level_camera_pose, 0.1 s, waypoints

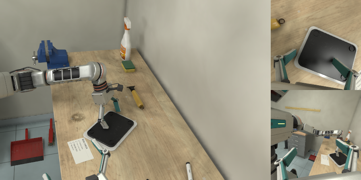R -127 604 485, -56 7 82, 76 -35 55, 144. L -29 861 930, 33 93 -14, -34 -3 -94, 142. Camera 1753, 5 58 81, 100 -9 0
R468651371444507582576465555144 L493715482533593486466497406142

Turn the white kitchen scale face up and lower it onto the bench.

R468651371444507582576466555144 L471717492529595490465500406142
